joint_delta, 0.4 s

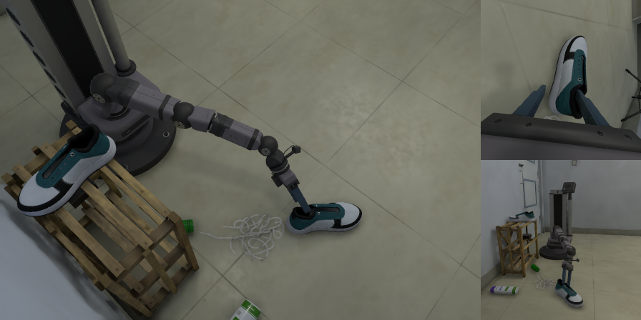R joints -22 88 15 -23 41 147, 796 227 65, 66 -1 -75, 70 -37 61, 78. Torso joints 13. Camera 1027 -346 1409, -34 36 -87, 74 67 -1

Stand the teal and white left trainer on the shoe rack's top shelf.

R501437575587501554499 T494
